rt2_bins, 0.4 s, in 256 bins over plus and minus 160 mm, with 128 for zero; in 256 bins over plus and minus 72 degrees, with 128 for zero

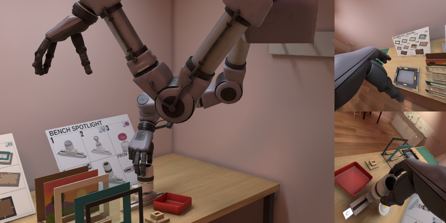R 391 -347 134, -1 -1 -100, 20 98 -1, 64, tips 15 7 124, 24 86 126, 5 86 126, -11 40 66, -27 38 59. L 511 93 534, 0 0 -100, -100 0 0, 96, tips 15 12 123, 26 -105 124, 5 -106 125, -16 -106 122, -40 -102 103. Base. Camera 119 1152 632, 12 -97 -19, -99 -13 -1

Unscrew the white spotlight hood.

0 127 129 128 128 128 48 87 128 128 128 128 128 128 128 128 128 128 128 128 128 128 128 128 128 128 128 128 128 0 128 128 128 128 128 128 128 128 128 128 128 128 128 128 128 128 128 128
